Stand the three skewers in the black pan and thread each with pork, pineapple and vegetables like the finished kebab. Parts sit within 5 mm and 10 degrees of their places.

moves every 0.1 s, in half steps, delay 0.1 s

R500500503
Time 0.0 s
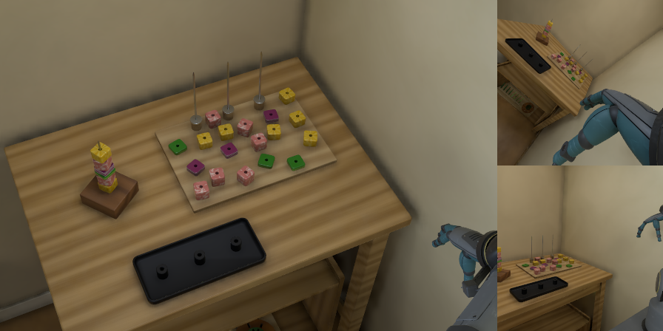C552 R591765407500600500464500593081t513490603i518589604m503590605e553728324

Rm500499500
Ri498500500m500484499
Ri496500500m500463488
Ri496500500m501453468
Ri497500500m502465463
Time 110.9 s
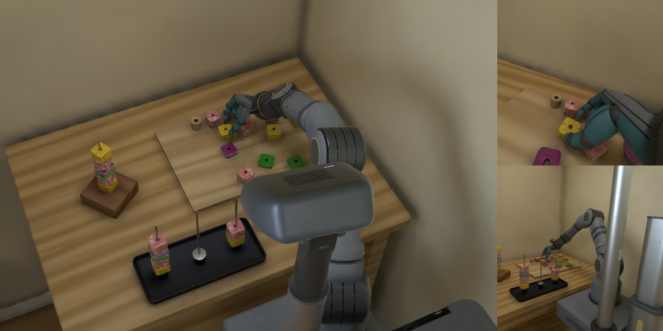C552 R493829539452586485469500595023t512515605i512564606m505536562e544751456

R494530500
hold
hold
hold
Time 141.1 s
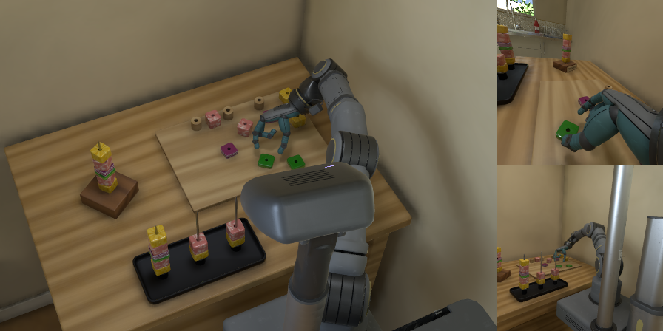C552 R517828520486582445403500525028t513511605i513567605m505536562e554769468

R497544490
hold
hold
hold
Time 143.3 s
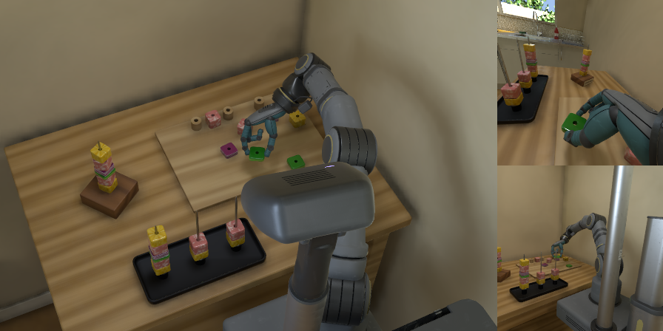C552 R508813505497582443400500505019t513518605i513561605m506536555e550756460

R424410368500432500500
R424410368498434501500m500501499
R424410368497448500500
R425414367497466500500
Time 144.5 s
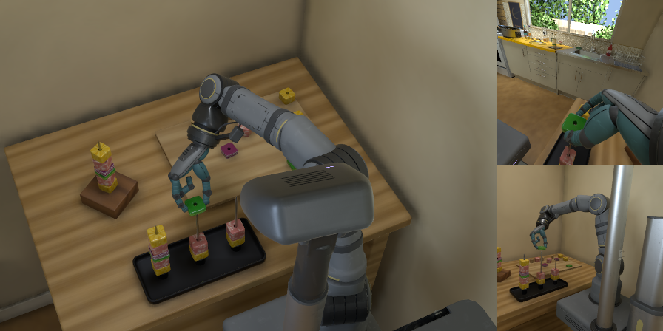C552 R479786451524582448409500458019t513518605i513561605m505537553e539735430

hold
R501506502
R503514503
R503522503
R503528503
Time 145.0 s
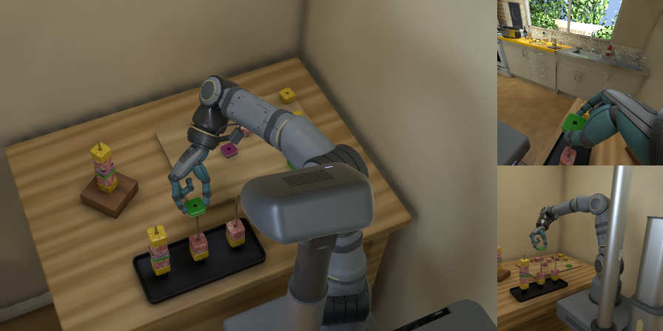C552 R479788451524582448409500458019t513518605i513561605m505537553e539735430

R501534502
R501544502
R500564500
R501584502
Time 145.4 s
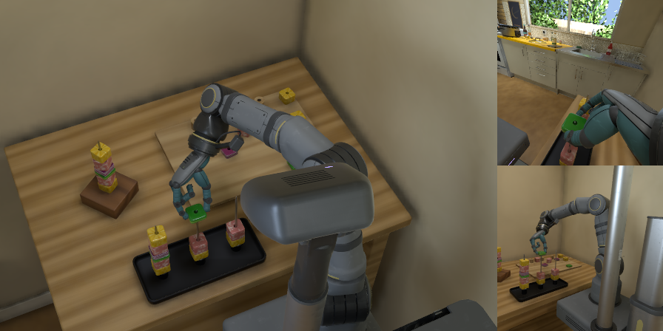C552 R479794451524582448409500458019t513518605i513561605m505537553e539736431

R500596500
R501598502
R500584500
R501564502
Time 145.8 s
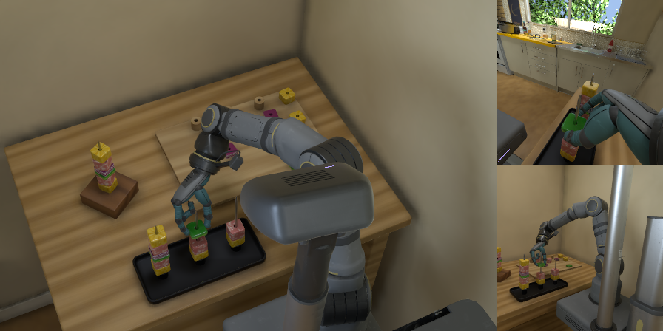C552 R479809451524582448409500458019t513518605i513561605m505537553e538738436

R500538500
hold
hold
hold
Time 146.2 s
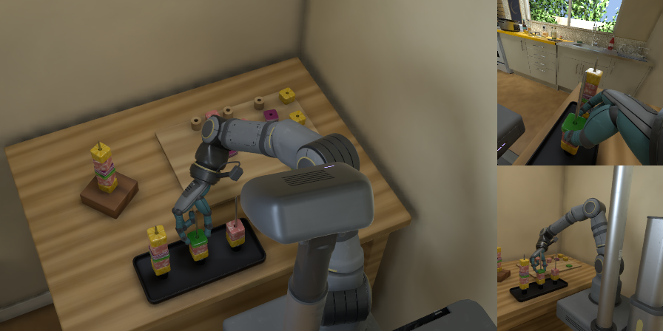C552 R479815451524582448409500458019t513518605i513561605m505537553e537740440

hold
R501500502t500504499i500496499
Rt499500500i500499500
Rt500499500i500501500
R500498506t500499500i500502500
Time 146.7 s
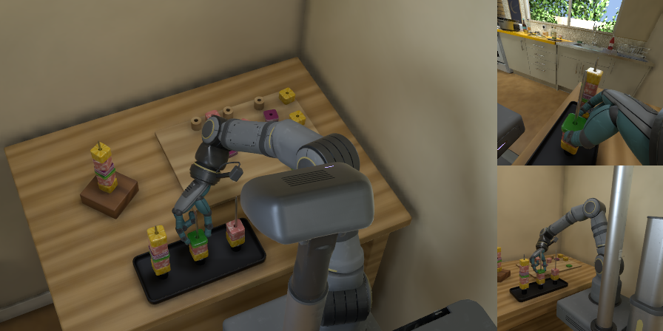C552 R479816451524582448409500458020t513517605i513561605m505537553e537740440

R491490526500504500500t500498500i500502500
R482478553500514500500t500497500i500503500
R485456581500532500500t500496500i500504500m500499503
R498440602498552501500i500502500m500500505
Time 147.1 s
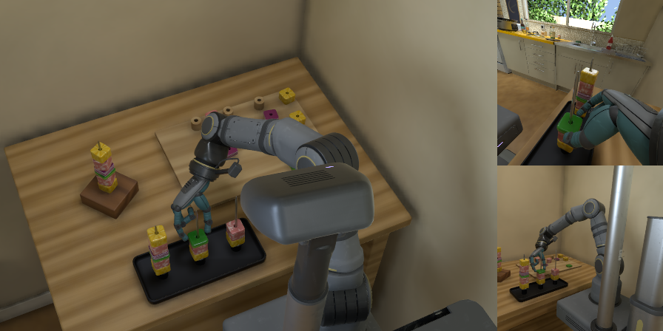C552 R478814454523582448408500460024t513515605i513564605m505537553e537741441

R523444625498568501500i500501500m500500505
R546462643500578500500m500500505
R561482654500580500500m500500504
R566494657500582500500m500500503
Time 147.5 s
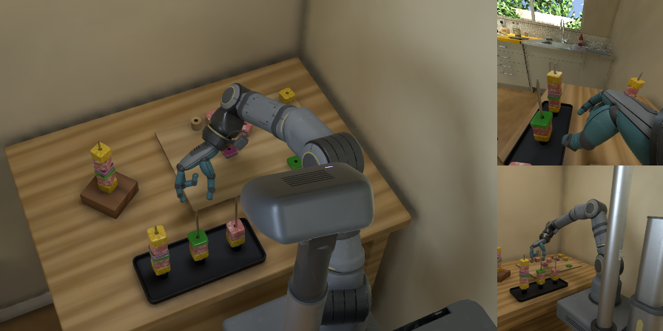C552 R479806473504582443400500493027t513512605i513566605m505537559e541741442

R567498658500582500500
R567502658500582500500m500500501
R567506656500582500500
R565516652501580502500
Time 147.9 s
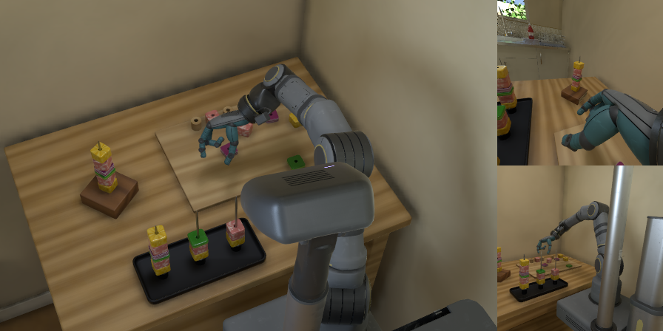C552 R488805499479582446407501538028t513512605i513566605m505537562e545743446

R559546636501578502500
R549576616503572500500
R532594578502556499500
R518592543502536499500
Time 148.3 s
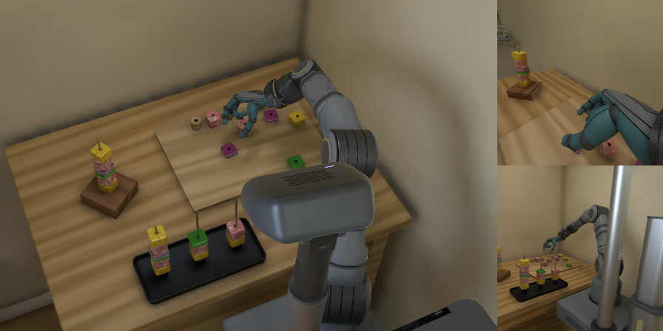C552 R498811522457581461432500574028t513512605i513566605m505537562e548747451

R507566518502520499500
hold
R500512500
R499504498500500500500
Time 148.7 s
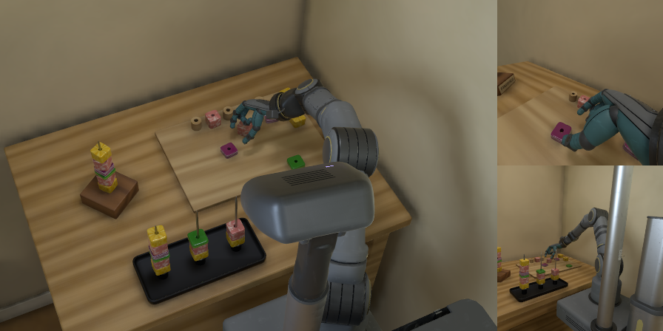C552 R500823528452582469445500584028t513512605i513566605m505537562e549749454

hold
hold
R489508496
R478520490
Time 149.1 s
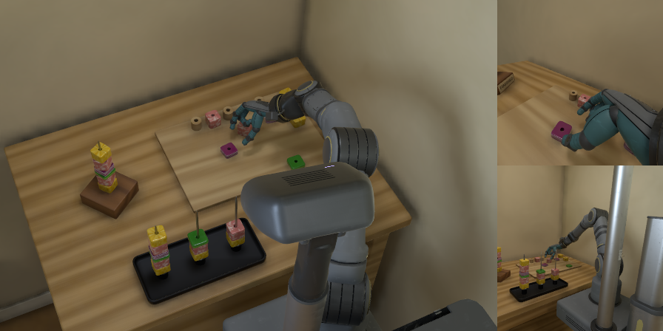C552 R500823528452582469446500584028t513512605i513566605m505537562e550749454

R469536485
R469548485
R477552488
R488548495
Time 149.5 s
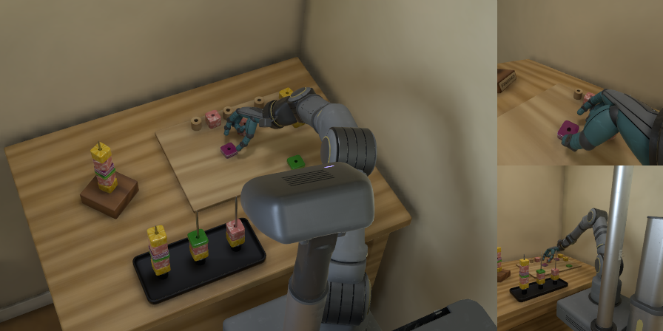C552 R496828526452582468445500584028t513512605i513566605m505537562e549750455

R496534498
hold
hold
hold
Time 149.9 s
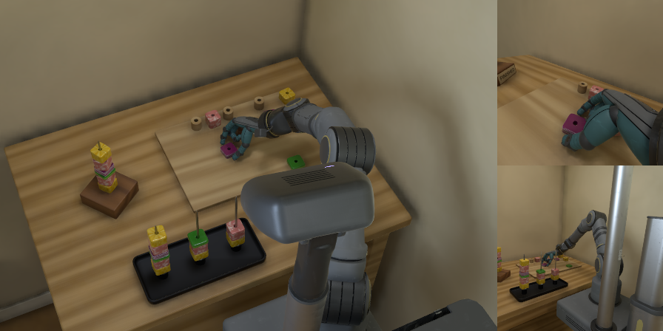C552 R494835525452582469445500584028t513512605i513566605m505537562e549753457

hold
Rt500505500i500495500
hold
Rt500505500i500495500
Rt500505500i500495500
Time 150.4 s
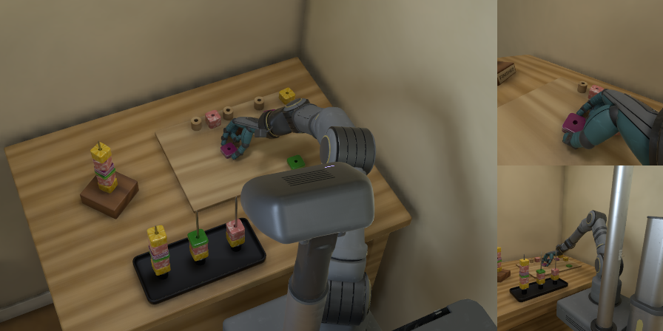C552 R494835525452582469445500584022t513515605i513562605m505537562e549753458

Rt500505500i500495500
Rt500502499i500497499
Rt500506498i501494498m500500499
Rt500508498i501492498m500500497
R500488500
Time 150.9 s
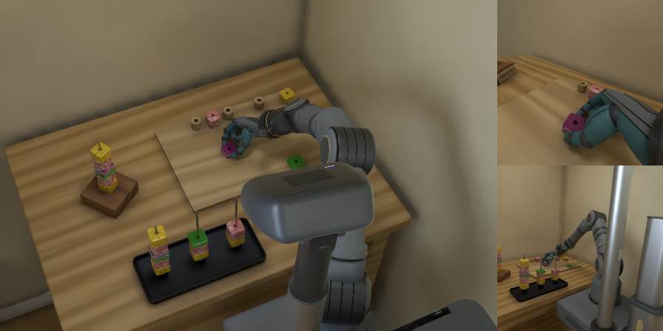C552 R494835525452582469445500584019t513517604i513560605m506537562e549753457

R500466500m500500497
R500432500500496500500t501508499m500500497
R499396498500492500500
R497368490500476500500
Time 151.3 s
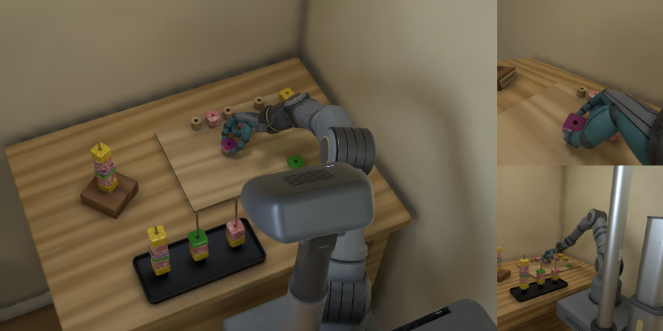C552 R494828525452582468445500583018t513517604i513560605m506537557e548751456

R491352471500456500500m500500497
R486358444500438500500
R478374413499426498500
R473396386499420498500m500501498
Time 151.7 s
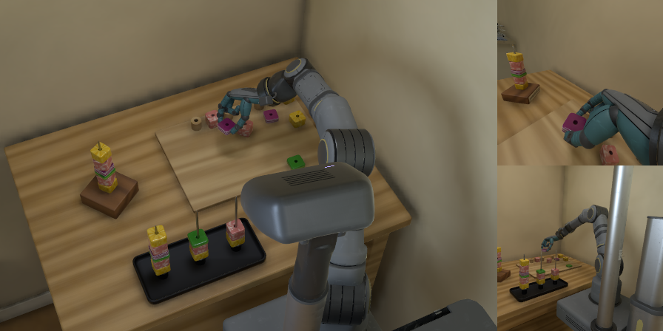C552 R493806520461582458426500568018t513518604i513560605m506537555e547746451

R469416366497418500500
R467430354498418501500
R465440348498416501500
R464448344498416501500
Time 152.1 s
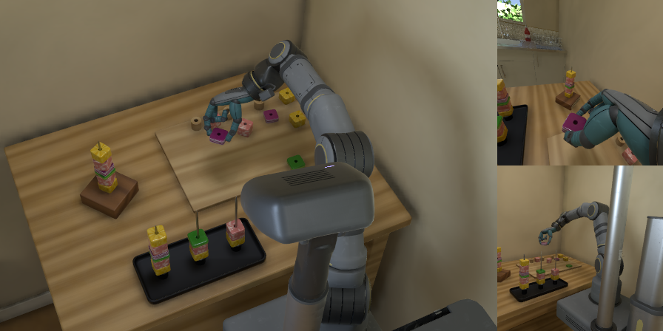C552 R488792498484582445404500529019t513518604i513560605m506538553e545743446

R461458341498416501500
R461470338498418501500
R463486337497422500500
R467498351497434500500
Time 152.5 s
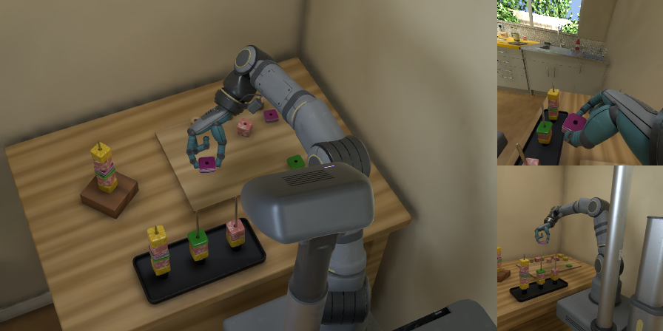C552 R483785472509582444401500483019t513518604i513560605m506538553e542738439

R473506373497454500500
R480506409500472500500
R490504448
hold
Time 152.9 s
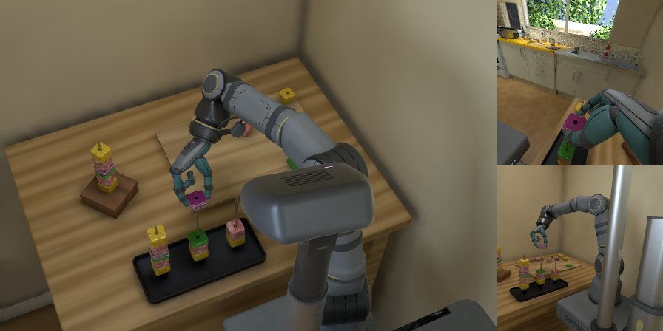C552 R479786453524582448409500459019t513518604i513560605m506538553e539735431

hold
R500500500498500501500
hold
hold
R501508502
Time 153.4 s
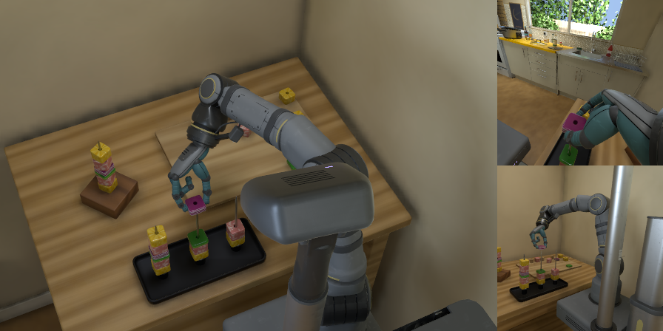C552 R479786451524582448409500458019t513518604i513560605m506538553e539735430

R501518502
R501524502
R501528502
R500530500
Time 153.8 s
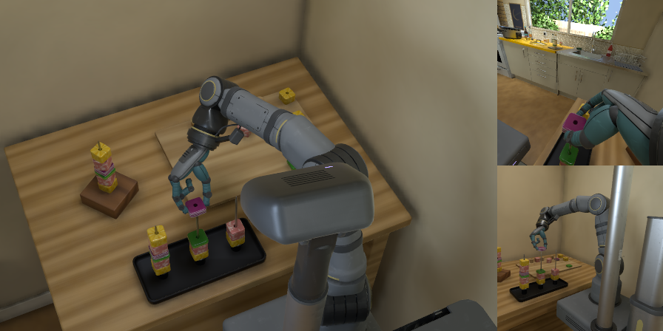C552 R479788451524582448409500458019t513518604i513560605m506538553e539735430

R500538500
R500556500
R501574502
R501588502
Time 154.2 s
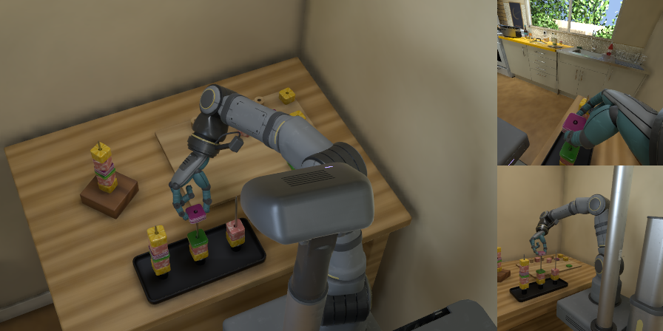C552 R479794451524582448409500458019t513518604i513560605m506538553e539736432

R501590502
R501576502
R501558502
R501534502
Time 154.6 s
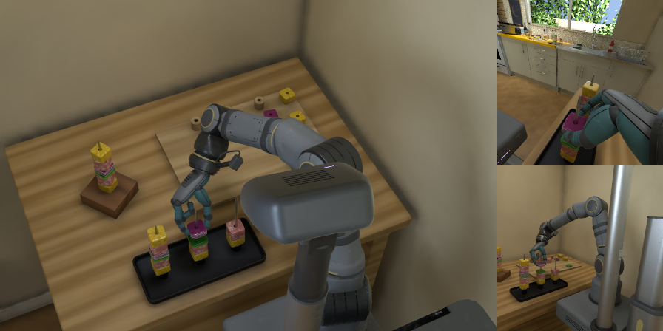C552 R479808451524582448409500458019t513518604i513560605m506538553e538738437

hold
hold
hold
R500498500
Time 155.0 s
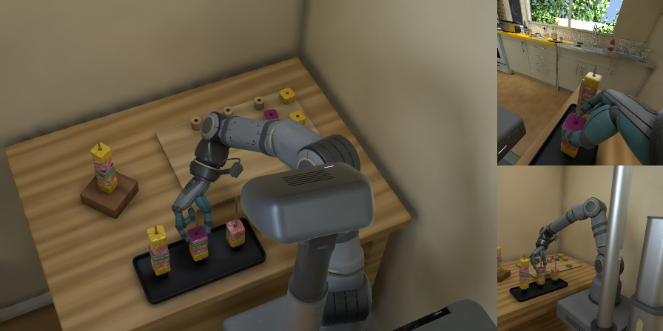C552 R479813451524582448409500458019t513518604i513560605m506538553e538739439

hold
Rt500504499i500496499
R501500502t501500500i500499500
Rt500499500i500501500
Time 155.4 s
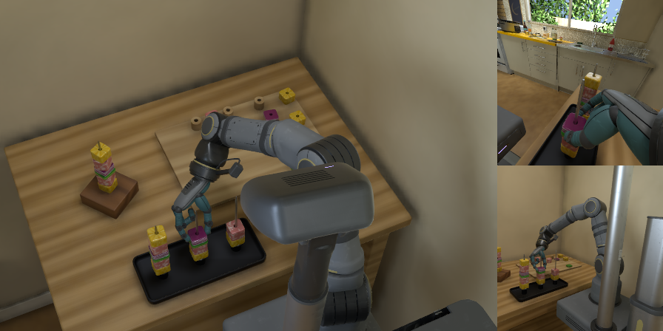C552 R479813451524582448409500458020t513517604i513560605m506538553e538739439

R501500502t500499500i500502500
R496494514500502500500t500498500i500502500
R484488537500508500500t500497500i500503500
R479474568501520502500
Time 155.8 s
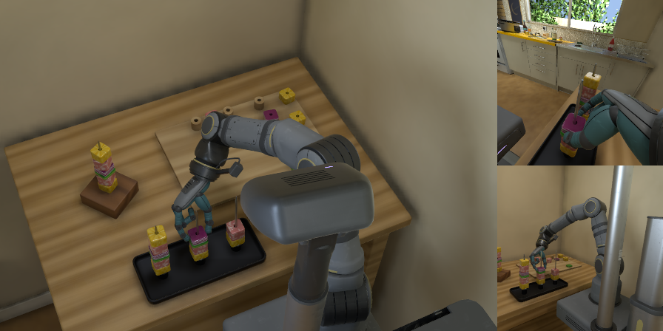C552 R478812452524582448409500458023t513515604i513562605m506538553e537739439

R482460599504538502500i500502500m500499504
R496456625506554500500m500498506
R513468644507566502500i500501500m500499506
R525482655507572502500t499500500m500500505
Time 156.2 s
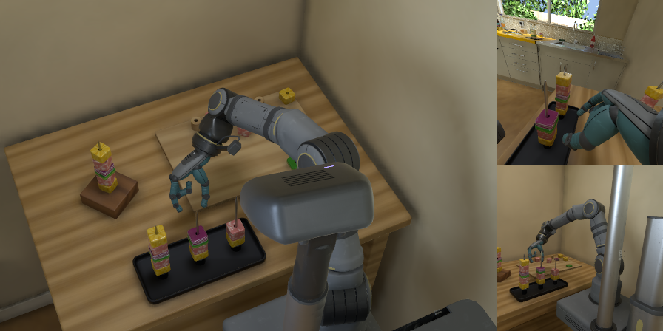C552 R476807468512583446402500479025t513513604i513565605m506536558e538741442

R530494661508576501500
R531500663507576499500m500500502
R531502663509578498500
R531510663509578498500m500500501
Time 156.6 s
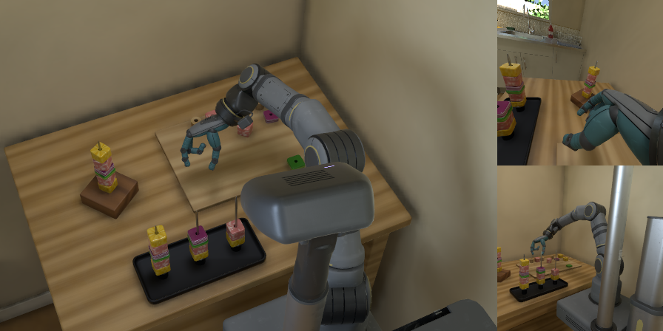C552 R479805494490585449402500520025t512513604i513565605m506537561e541743447

R530518658509578498500
R529530657507576496500
R528544652509576495500
R527558648508574493500
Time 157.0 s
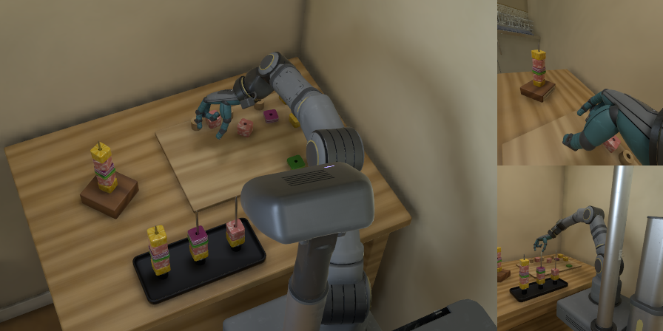C552 R483809520471587461420501559025t512513604i513565605m506537562e542748452

R525568642506572495500
R521568629506558495500
R516562608505540496500
R511546575503524497500
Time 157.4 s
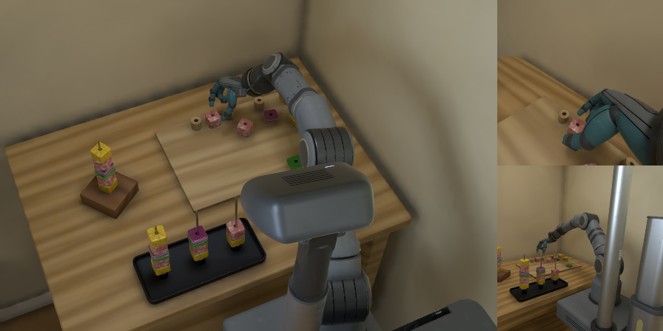C552 R487819543462589475447501585025t512513604i513565605m506537562e540756460

R505528543
hold
hold
hold
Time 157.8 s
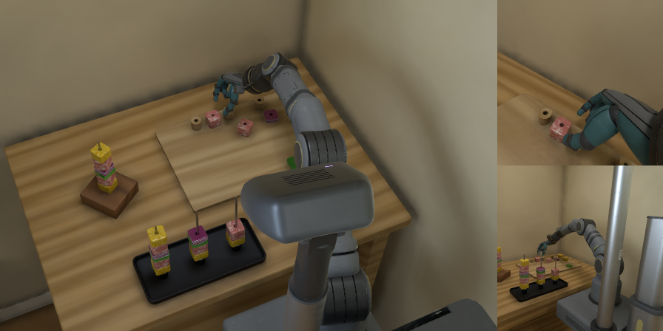C552 R488824551461590479453501588025t512513604i513565605m506537562e538764465

hold
R487512490
R473526484
R470544484
R477552485
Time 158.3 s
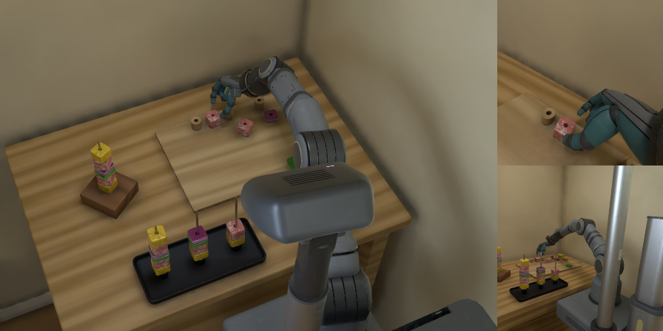C552 R486826549461590479453500588025t512513604i513565605m506537562e538763464

R489542493
hold
hold
hold
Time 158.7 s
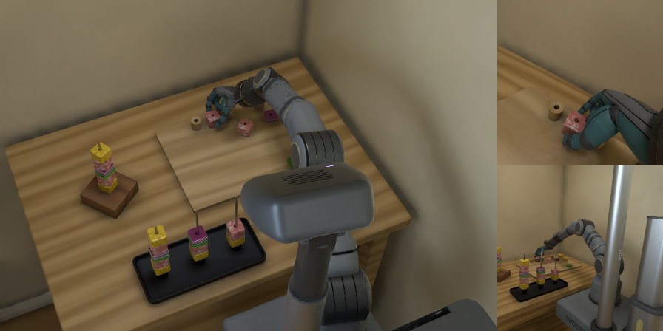C552 R483832548461590479453500588025t512513604i513565605m506537562e537765465

hold
Rt500503500i500498500
Rt500505500i500496500
Rt500505500i500496500
Rt500505500i500496500
Rt500504500i500496500
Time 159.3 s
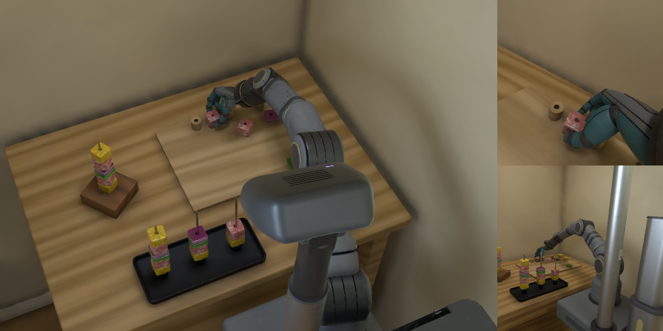C552 R483832548461590479453500588020t513517605i513562605m506537562e537765465

Rt500499500i500498500
Rt500503499i500497499
Rt501508498i501493498m500500497
R500496500t501509498i501493499
R500476500
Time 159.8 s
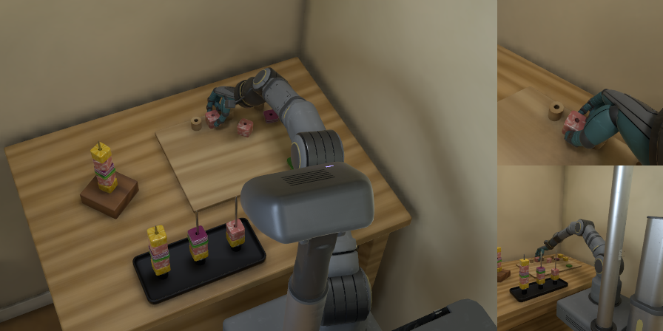C552 R483832548461590479453500588017t513519604i513560605m506537561e537765465

R502450499m500500497
R501412492500496500500i501492499
R499382480500490500500m500500497
R497372450500472500500
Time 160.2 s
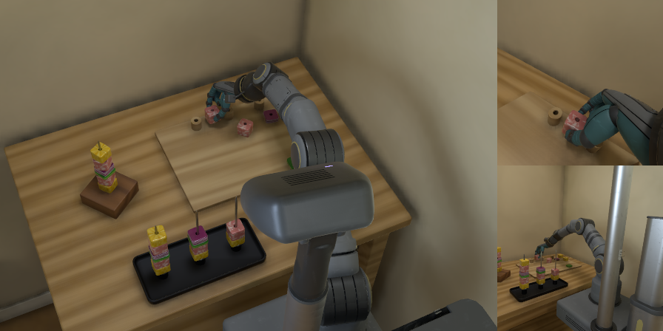C552 R483826548461590479453500588016t513520604i513560605m506537558e537762464

R497380416500454500500m500500497
R495402383500438500500
R492420362500430500500
R490432348500424500500m500501498
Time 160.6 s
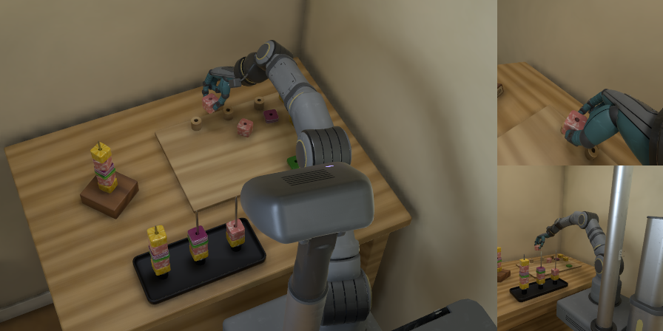C552 R483807537466590472436500577016t513520604i513559605m506537554e539753457

R489438343498422501500
R491440342497422500500
R491440342497422500500
R490440340499422498500
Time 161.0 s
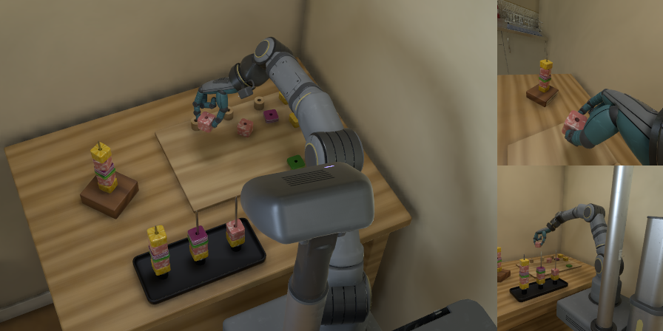C552 R482796512481590461410500544016t513520604i513559605m506538553e541744448

R490442340497422500500
R488444339497420500500
R488450339497422500500
R490462338498426501500
